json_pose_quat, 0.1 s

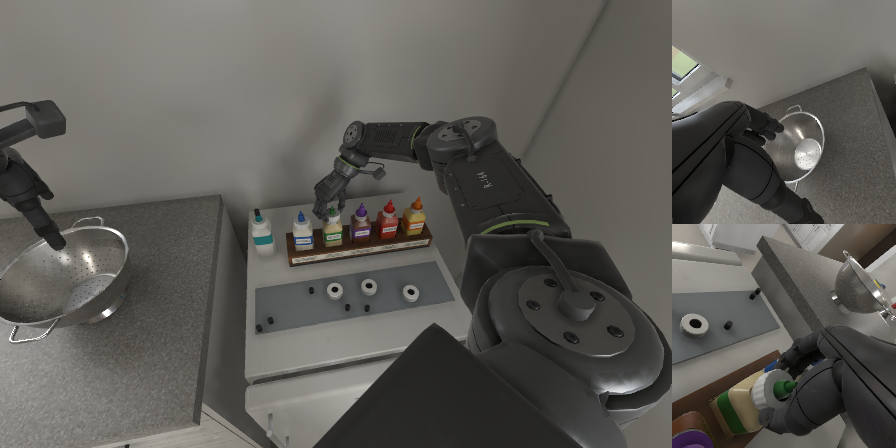R 527 -408 143, 0 0 -100, 12 99 0, 33, tips 12 14 104, 20 59 105, 5 59 104, -9 36 47, -18 35 43. L 509 32 448, 0 0 -100, -100 0 0, 81, tips 13 10 103, 18 -89 104, 3 -90 105, -11 -90 102, -24 -88 86. Base. Head -42 47. Camera 113 -54 691, 51 -45 -73, -67 -75 0
{"right": {"position": [0.527, -0.408, 0.143], "rotation": [0.000, -0.058, -0.998, -0.001], "gripper": 0.033, "thumb": [0.012, 0.014, 0.104], "index": [0.020, 0.059, 0.105], "middle": [0.005, 0.059, 0.104], "ring": [-0.009, 0.036, 0.047], "little": [-0.018, 0.035, 0.043]}, "left": {"position": [0.509, 0.032, 0.448], "rotation": [0.000, 0.708, -0.707, -0.001], "gripper": 0.081, "thumb": [0.013, 0.010, 0.103], "index": [0.018, -0.089, 0.104], "middle": [0.003, -0.090, 0.105], "ring": [-0.011, -0.090, 0.102], "little": [-0.024, -0.088, 0.086]}, "base": [0.000, 0.000, 0.000], "head": [-0.728, 0.819]}

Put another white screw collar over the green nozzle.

{"right": {"position": [0.527, -0.409, 0.138], "rotation": [0.003, -0.200, -0.980, 0.002], "gripper": 0.018, "thumb": [0.013, 0.031, 0.101], "index": [0.019, 0.053, 0.104], "middle": [0.005, 0.052, 0.102], "ring": [-0.009, 0.035, 0.047], "little": [-0.018, 0.034, 0.043]}, "left": {"position": [0.510, 0.032, 0.448], "rotation": [0.001, 0.708, -0.707, -0.002]}, "head": [-0.726, 0.818]}
